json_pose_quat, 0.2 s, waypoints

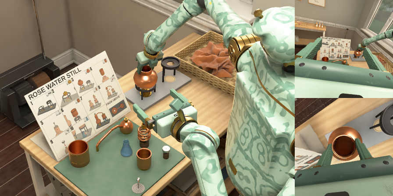R 273 -698 164, 11 -36 -93, -96 -29 0, 57. L 396 -43 544, 31 -95 -7, -95 -31 2, 110. Base. Camera 627 830 1319, -18 -74 -65, -97 23 0
{"right": {"position": [0.273, -0.698, 0.164], "rotation": [0.115, 0.789, -0.585, 0.152], "gripper": 0.057}, "left": {"position": [0.396, -0.043, 0.544], "rotation": [0.406, 0.595, -0.426, 0.547], "gripper": 0.110}, "base": [0.000, 0.000, 0.000]}

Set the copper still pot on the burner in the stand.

{"right": {"position": [0.273, -0.698, 0.158], "rotation": [0.115, 0.788, -0.585, 0.153], "gripper": 0.047}}
